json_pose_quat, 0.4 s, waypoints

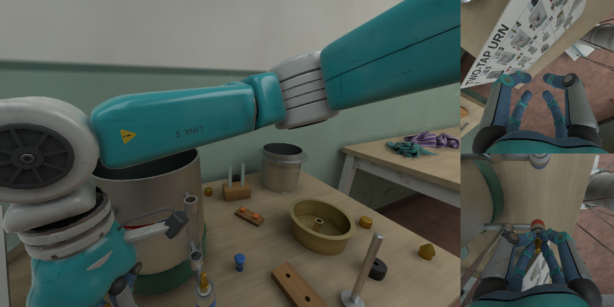R 334 12 145, -1 0 -100, -61 79 1, 7, tips 0 -10 122, 12 0 123, 0 10 123, -9 0 122. L 354 353 332, 0 -1 -100, -10 -100 1, 30, tips 0 22 123, 22 0 123, 0 -22 123, -22 0 123. Base. Camera 156 -47 398, 80 -48 -35, -51 -86 0
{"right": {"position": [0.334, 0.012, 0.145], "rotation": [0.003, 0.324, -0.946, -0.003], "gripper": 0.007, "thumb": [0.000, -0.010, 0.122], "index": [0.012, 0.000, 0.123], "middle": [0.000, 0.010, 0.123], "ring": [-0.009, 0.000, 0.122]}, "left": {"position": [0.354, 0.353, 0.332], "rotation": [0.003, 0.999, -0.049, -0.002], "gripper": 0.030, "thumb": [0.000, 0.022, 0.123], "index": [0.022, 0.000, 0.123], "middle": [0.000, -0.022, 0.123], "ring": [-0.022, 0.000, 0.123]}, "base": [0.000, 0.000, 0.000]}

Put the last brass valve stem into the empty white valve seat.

{"right": {"position": [0.334, 0.012, 0.139], "gripper": 0.000, "thumb": [0.001, 0.011, 0.108], "index": [-0.019, 0.001, 0.099], "middle": [0.003, -0.021, 0.097], "ring": [0.019, 0.001, 0.099]}}
